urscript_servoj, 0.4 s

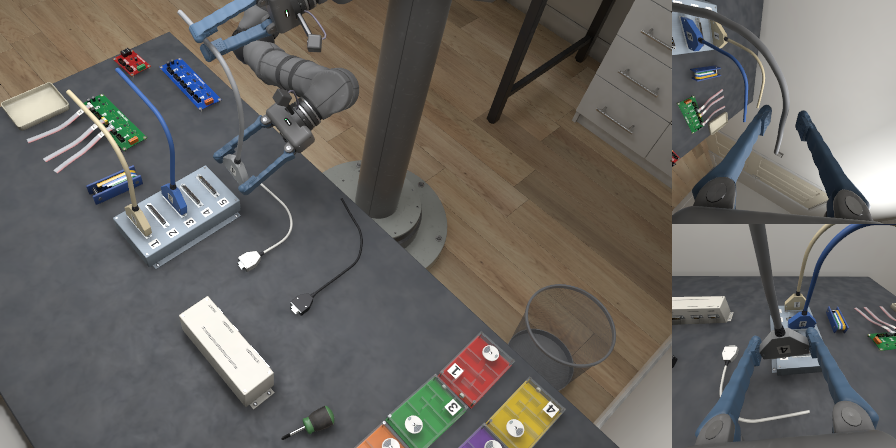R joints 22 24 -35 112 12 -128 -78, 580 -340 118, 60 -69 -41, -68 -71 19, 68. L joints 107 -10 -101 85 42 -38 17, 525 -385 378, 50 -81 -30, 32 -15 94, 40. Camera 1351 -134 1073, -58 0 -82, -11 99 8
servoj([0.3849, 0.4209, -0.6064, 1.9587, 0.2097, -2.2301, -1.3554]) # right
rq_move(115) # right
servoj([1.8704, -0.1810, -1.7670, 1.4862, 0.7258, -0.6666, 0.2911]) # left
rq_move(173) # left

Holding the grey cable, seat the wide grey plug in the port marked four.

servoj([0.3850, 0.4207, -0.6057, 1.9595, 0.2107, -2.2309, -1.3563]) # right
rq_move(135) # right
rq_move(253) # left
